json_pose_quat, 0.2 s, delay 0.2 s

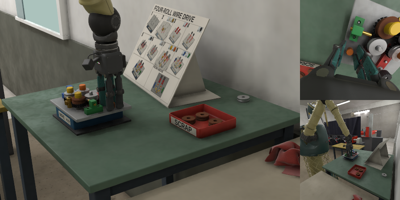R 641 -189 933, 0 0 -100, 34 94 0, 33. Base. Camera -263 -1078 1379, 73 60 -34, 62 -78 -5
{"arm": {"position": [0.641, -0.189, 0.933], "rotation": [0.000, -0.175, -0.985, 0.000], "gripper": 0.033}, "base": [0.000, 0.000, 0.000]}

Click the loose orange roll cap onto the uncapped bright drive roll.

{"arm": {"position": [0.640, -0.190, 0.933], "gripper": 0.014}}
